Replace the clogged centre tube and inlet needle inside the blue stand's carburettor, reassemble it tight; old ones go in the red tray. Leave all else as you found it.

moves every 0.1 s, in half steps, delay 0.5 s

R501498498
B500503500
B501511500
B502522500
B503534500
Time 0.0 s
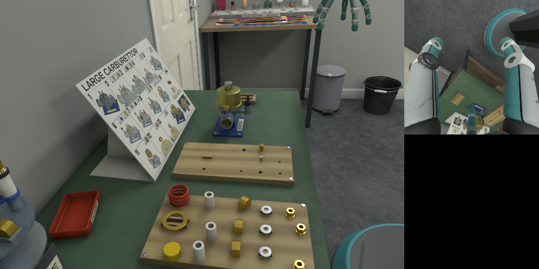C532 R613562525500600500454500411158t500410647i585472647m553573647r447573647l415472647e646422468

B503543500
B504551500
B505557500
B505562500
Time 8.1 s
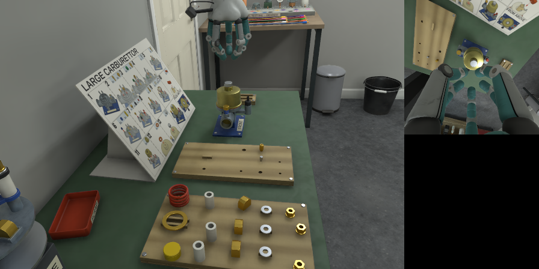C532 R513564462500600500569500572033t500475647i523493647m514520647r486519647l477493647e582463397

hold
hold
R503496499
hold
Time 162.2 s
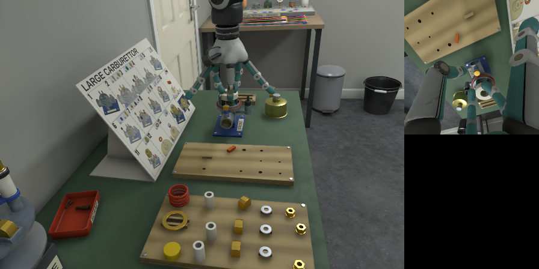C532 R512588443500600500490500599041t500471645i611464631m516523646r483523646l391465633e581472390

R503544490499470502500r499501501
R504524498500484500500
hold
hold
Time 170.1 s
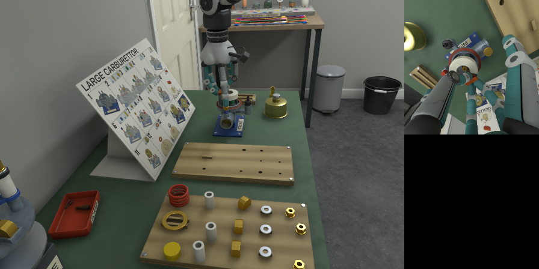C532 R506593465500600500402500518009t500488647i590471645m508510646r493510646l410471645e574486403

R503470499i515495490m501502501r498502501l484495489
R502480501i511496491l490497492
Ri504499496l493498494
Ri506498494l495498496
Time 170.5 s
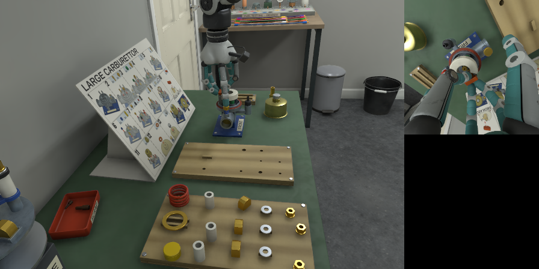C532 R506592465500600500402500518013t500486646i590471645m508512646r492512646l410471645e575485403

hold
hold
Ri506498495l499500499
hold
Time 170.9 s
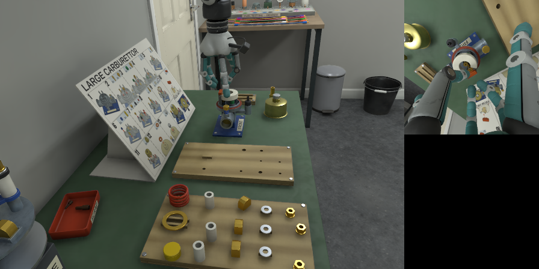C532 R506586465500600500402500518023t500481647i606466635m511516646r489516646l392465634e576483402

R502500497l498499498
Ri504499497
hold
Rl499500499
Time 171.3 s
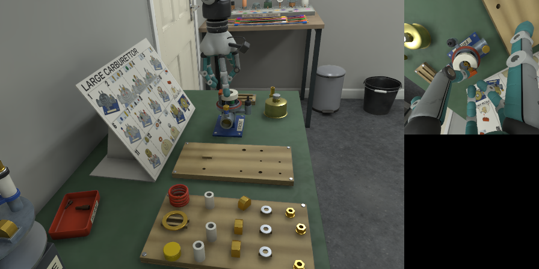C532 R506586465500600500402500518023t500481647i607465634m511516646r489516646l389464631e576483402

hold
Rt500497501i499500501m502502502r498503502l501501501
Rt500480506i492502507m512516506r488516506l507502506
Rt500458506i483505513m527537506r473537506l516505511
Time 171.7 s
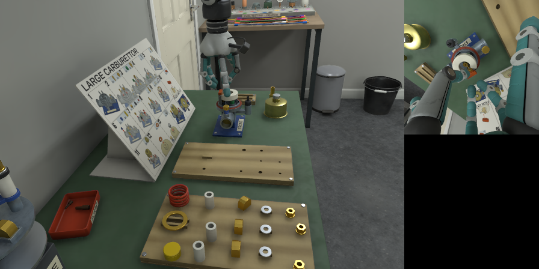C532 R506587465500600500402500518023t500481647i612464630m511516646r489516646l388463630e576483402

Rt500446501i477508515m536549500r465548500l521507513
Rt500452494i480507511m530541494r470541494l518506509
Rt500469493l509503503
hold
Rm503504498
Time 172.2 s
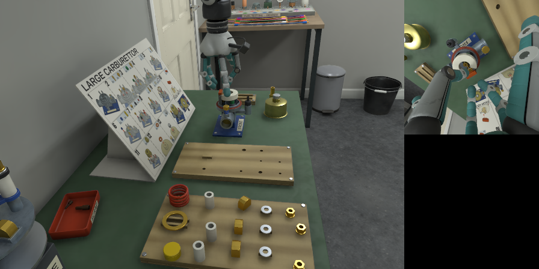C532 R506587465500600500402500518034t500474649i611464631m514520649r485520649l391465633e576483402

hold
hold
R503492502t500507500i495501501m498497500r502498500l503501500
R505486503500498500500t500511500i492502501m496495500r504495500l507502500
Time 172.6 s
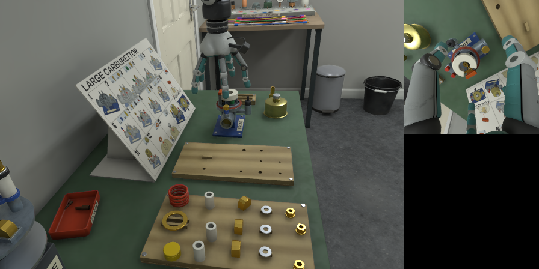C532 R506587465500600500402500518154t500415648i587472646m550569649r450569649l415473648e576483402

R505484503500496500500t500511500i490503500m495493500r505493500l509503500
R507486504t500509500i490503500m494492500r506492500l510503500
R518490513500496500500t500507500i490503500m494492500r506492500l510503500
R529492522500492500500t500505500i490503500m494492500r506492500l510503500
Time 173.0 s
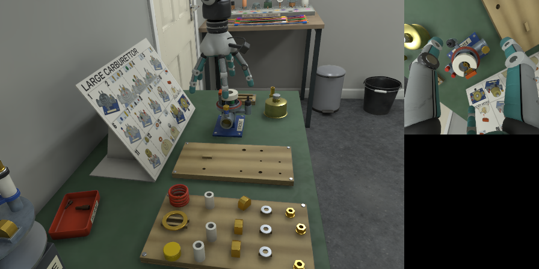C532 R506587465500600500402500518158t500409647i586472646m552572647r447572647l415472647e576483402

R535494528500490500500t500505500i490504500m494492500r506492500l510503500
R534496529500490500500t500505500i490504500m494491500r506491500l510503500
R535502531500492500500t500506500i490504500m494491500r506491500l511503500
R539508533500492500500t500507500i489503500m494491500r506491500l511504500
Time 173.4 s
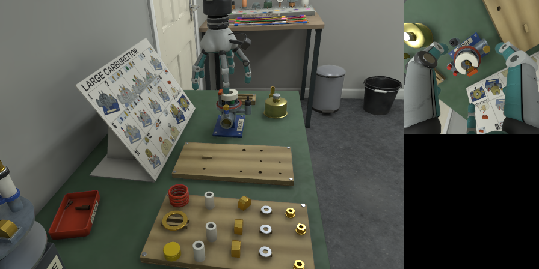C532 R507584465500600500401500516142t500422647i575476647m547564647r453564647l425476647e577482402

R542510535500492500500t500508500i489503500m494491500r506491500l511504500
R541510536500490500500t500508500i489503500m493491500r507491500l511504500
R539510535502490501500t500509500i489504500m493491500r507491500l511503500
R540512534502492501500t500508500i489504500m493491500r507491500l511503500
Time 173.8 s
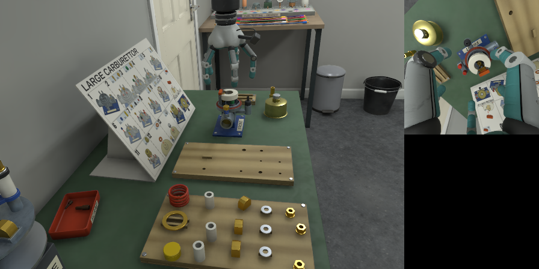C532 R514583471500600500400500510120t500430647i563480647m539554647r461554647l437479647e580482404

R542514532501492498500t500509500i489504500m493491500r507491500l511504500
R540514534501492498500t500510499i489504499m493491499r507490499l511504499
R538516534500492500500t500511499i489503499m493490499r507490499l511504499
R539516533500492500500t500511500i489503500m493490500r507490500l511504500
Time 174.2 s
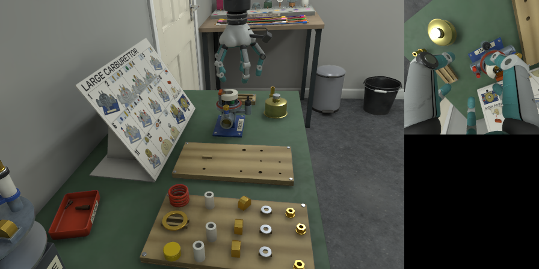C532 R522585479500600499400500503097t500439647i550484647m532543647r468544647l450484647e583483407

R539516533500492500500t500511500i489503500m493490500r507491500l511504500
R539518533500492500500t500511500i496502500m496494500r504494500l504501500
R539518533500492500500t500511500i495502500m497496500r503496500l505501500
R539520533502492501500t500511500m498497500r502497500
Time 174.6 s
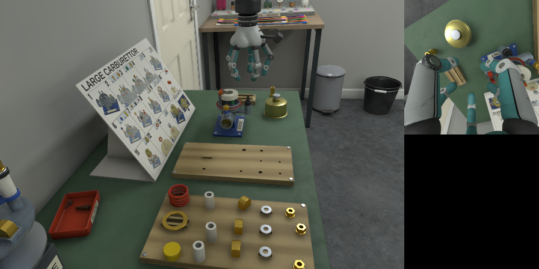C532 R530589487500600500400500496071t500450647i537488647m523533647r476533647l463488647e585484411

R538522530502492501500t500501500i497501499m498497499r502497499l503501499
R536520529501492498500t500506497i488504495m492489495r508489495l513504495
R535522528501492498500t500503500i499500500m499499500r501499500l501500500
R531524526500492500500t500503499i498501499m499498499r501498499l502501499
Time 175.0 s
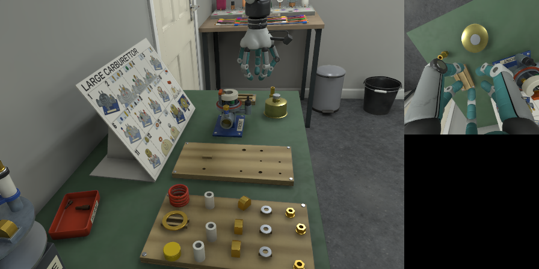C532 R539593494500600499401500490044t500465647i525492647m516522647r484522647l475492647e588487416

R530524525500490500500t500508497i490503495m494492495r506492495l509503495
R528522524502490501500t500500501i503499501m502503501r498503501l497499501
R520518514502494501500t500501500i499500500m500499500r500499500l501500500
R510514506500496500500t500497503i508497504m505507504r495507504l492498504
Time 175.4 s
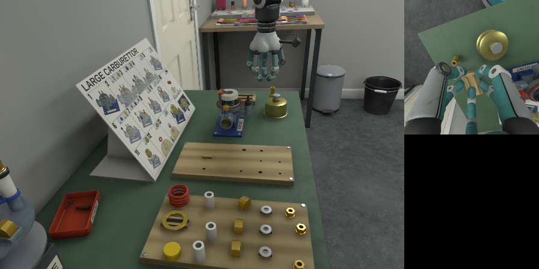C532 R547598502500600500401500484030t500473646i520494645m512517646r488517646l480493645e590491421

R505512503500496500500t500499501
R506510501500496500500
R504504500
hold
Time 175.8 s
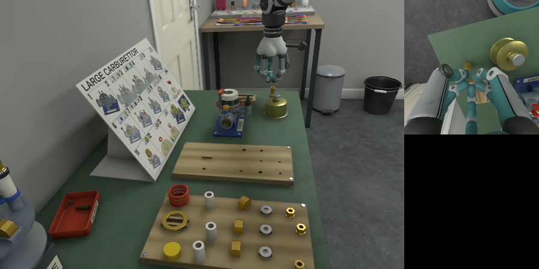C532 R553604508500600500403500476017t500480644i514496643m508512643r491512643l486495643e593495425

hold
hold
hold
R500498496
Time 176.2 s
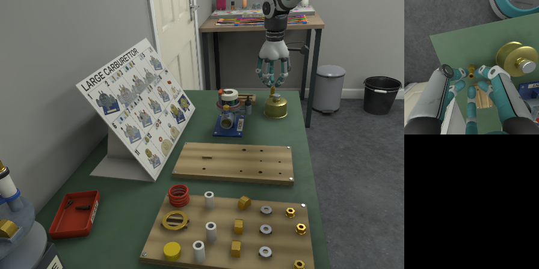C532 R555607509500600499404500473029t500477646i521493647m513518647r487518647l479493646e593498427

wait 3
R499506497
R499516497
R501520498
R501518498
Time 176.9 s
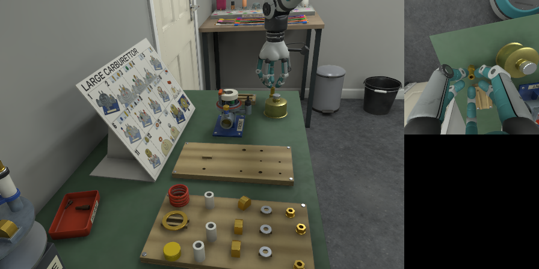C532 R555607509500600499404500473030t500477646i522493647m513518647r487518647l478493647e593498427

R502512497
hold
hold
hold
Rt500503500i496501500m498497500r502497500l503501500
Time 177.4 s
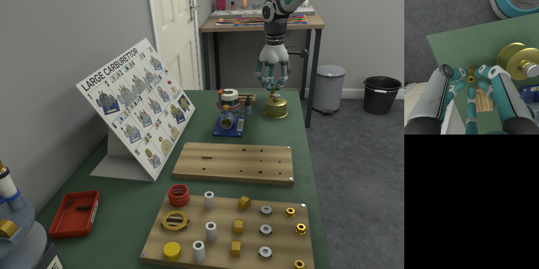C532 R555610509500600499404500473030t500477646i522493647m513518647r487518647l478493647e592499428

Rt500505500i495502500m497496500r503496500l505501500
Ri495502500m497495500r503495500
Rt500505500i495502500m497495500r503495500l505501500
Rt500504500i495502500m496495500r504495500l505502500
Rt500505501i494502500m496495500r504495500l505502500
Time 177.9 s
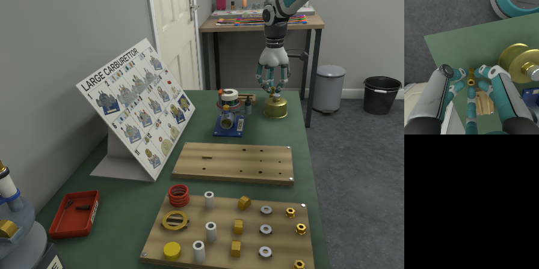C532 R555612509500600499404500473030t500477646i521493647m513518647r487518647l478493647e592500428

Rt500505500i494502499m496495499r504495499l506502499
Rt500500499i494502499m499499499r501499499l501500499
Rt500504497i494502496m496494496r504494496l506502496
Rt500509495i488504492m492488492r508488492l513504493
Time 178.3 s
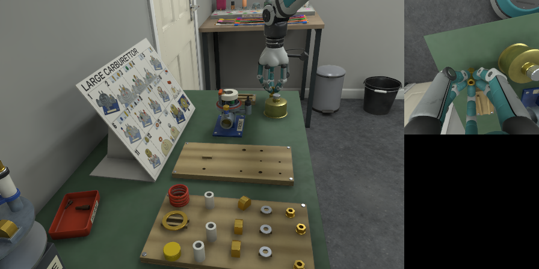C532 R555612509500600499404500473017t500483646i516495647m510513647r490513647l484495647e592500428

Rt500514493i483506488m488484488r512483488l519506489
Rt500513493i482506488m488484488r512483487l519507488
hold
Rm489484488
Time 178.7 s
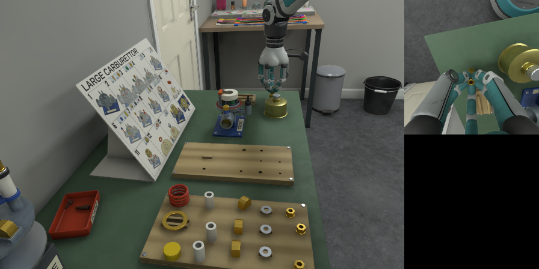C532 R555612509500600499404500473012t500485647i512496648m508511648r492511648l486495647e592500428

hold
hold
R501496498
R501494498
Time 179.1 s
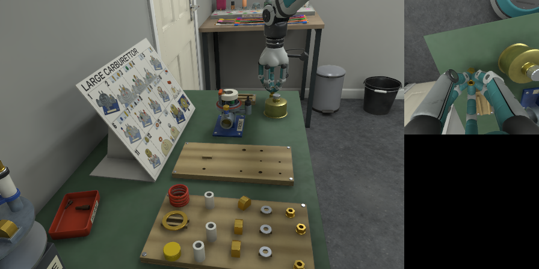C532 R555612509500600499404500473009t500487646i511496647m507510647r493510647l487496647e592500428

R501492498
R501488498502498501500
R499482495502488501500
R495474490500476500500
R481460477501460498500
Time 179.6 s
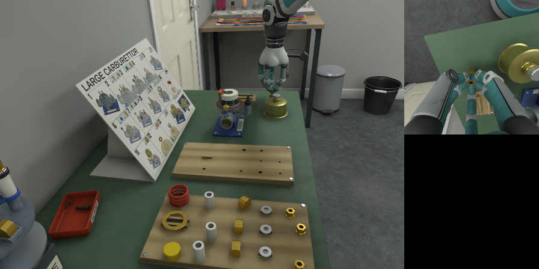C532 R555612509500600499404500473009t500487646i511496647m507509647r493510647l487496647e592500428

R468446464501446498500
R455440450500436500500
R447438440500430500500
R441438435500430500500
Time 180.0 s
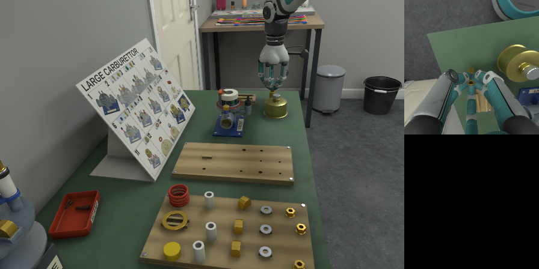C532 R555609509500600500406500467009t500487646i511496647m507509647r493510647l487496647e593498427

R439442431500432500500
R439446431498432499500
R439448431497432501500
R437450430499432502500
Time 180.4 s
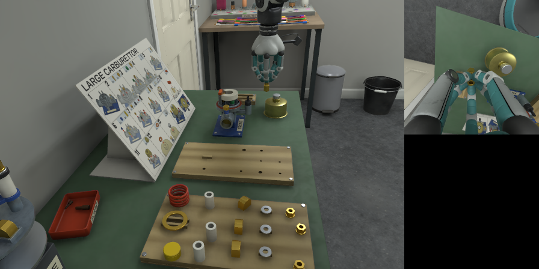C532 R547598500500600501428500431009t500487646i511496647m507509647r493510647l487496647e591491421

R437454430500432500500
R438462432500430500500
R442472437499430502500
R456490448497436501500i483506489r510483488l518507488
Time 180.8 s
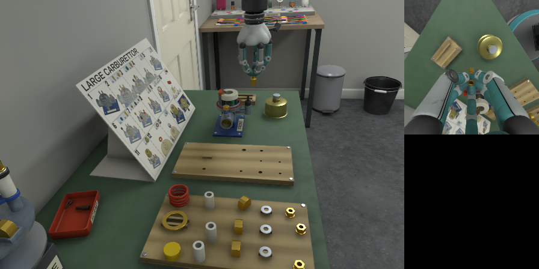C532 R533586485500600500473500404009t500487646i511496647m507509647r493510647l487496647e587482411

R470504464498446499500
R485518482500468500500
R496522495499488502500
R503514499
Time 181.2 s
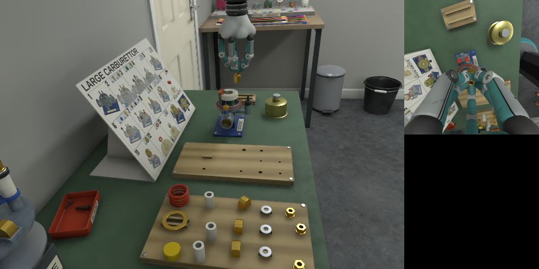C532 R519577470500600501526501403009t500487646i511496647m507509647r493510647l487496647e584477402

R503504499
R503498499502500501500
hold
hold
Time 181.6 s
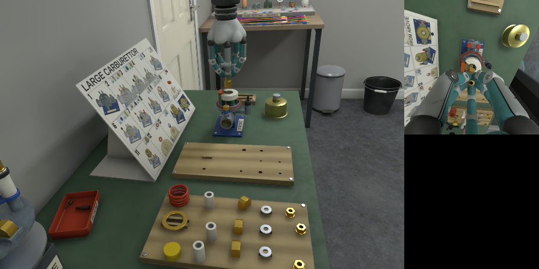C532 R512579463500600500556500417009t500487646i511496647m507509647r493510647l487496647e581477399

hold
hold
R502500501
R503500502
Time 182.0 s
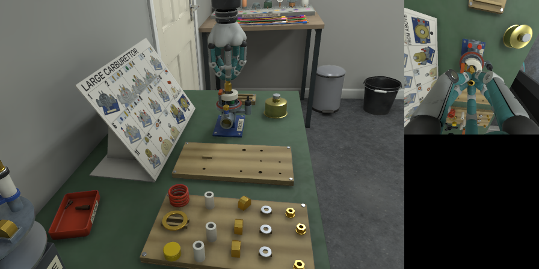C532 R513580464500600500557500418009t500487646i511496647m507509647r493510647l487496647e581477399

hold
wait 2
R501506498
R501518498
R503526499
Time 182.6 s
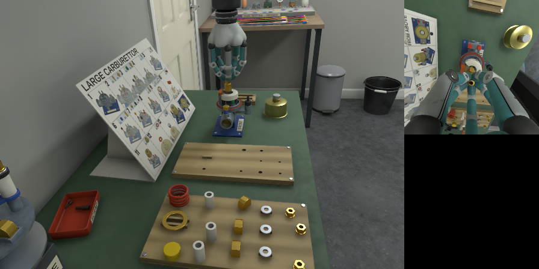C532 R513581464500600500556500417009t500487646i511496647m507509647r493510647l487496647e581478399

R503528499
R503522499
R503516499
R503512499
R503510499m489485489l518508488
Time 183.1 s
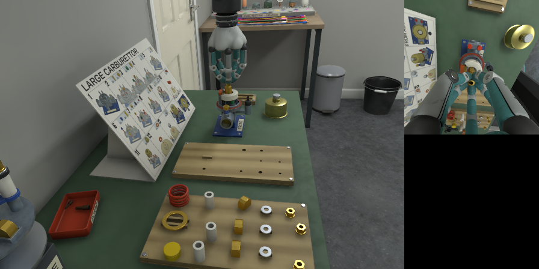C532 R513584464500600500556500417009t500487646i511496647m507509647r493510647l487496647e580478400

hold
hold
R498502499
R497500498
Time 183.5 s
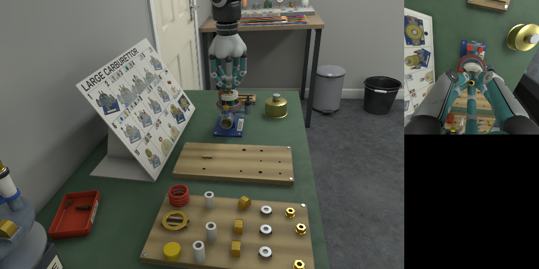C532 R513589464500600500556500417009t500487646i511496647m507509647r493510647l487496647e579480401

R500500496
R504500493
R506500494
R508500498
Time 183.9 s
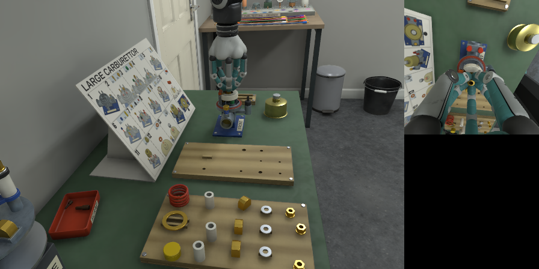C532 R513589464499600500556501417009t500487646i511496647m507510647r493510647l487496647e579480401

R509500501
R507500504
R503500507
R499500506
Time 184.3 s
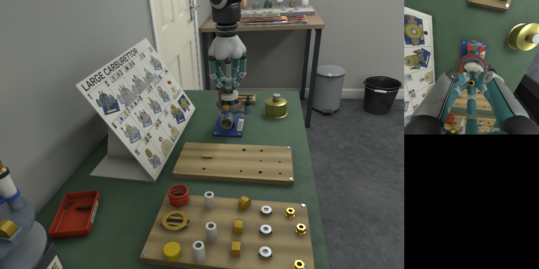C532 R512589463500600500556500417009t500487646i511496646m507510647r493510647l487496647e579480401

R496500502r509482488
R497500498
R500502496
R503504495
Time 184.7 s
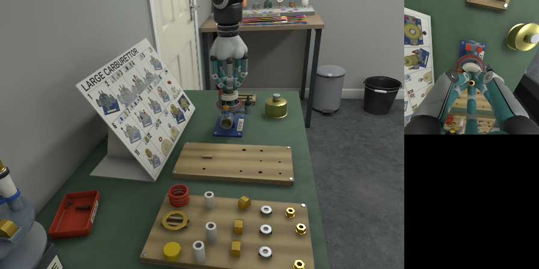C532 R513589464500600500556500417009t500487646i511496647m507510647r493510647l487496647e579480401

hold
hold
hold
R498502499
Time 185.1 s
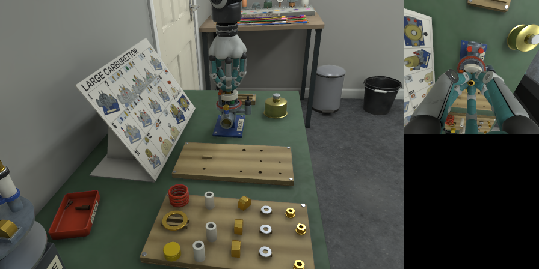C532 R513589464500600500556500417009t500487646i511496646m507509647r493510647l487496647e579480401

R497500498
R499500495
R502500492
R507500492
R510500495
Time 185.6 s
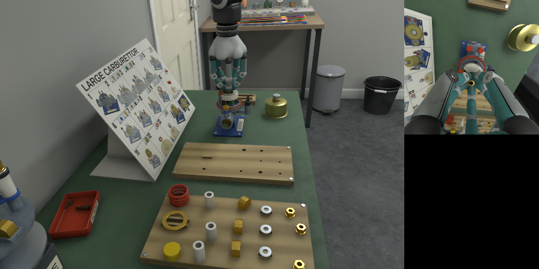C532 R513589464499600500556501417009t500487646i511496646m507509647r493510647l487496647e579480401

R511500502
R509500508
R504500509
R498500508
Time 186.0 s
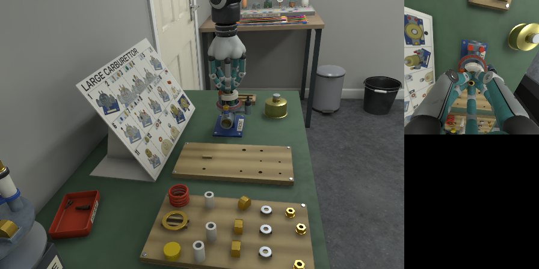C532 R512589463500600500556500417009t500487646i511496646m507509647r493510647l487496647e579480401

R493500503
R494500499
R498502496
R504502493
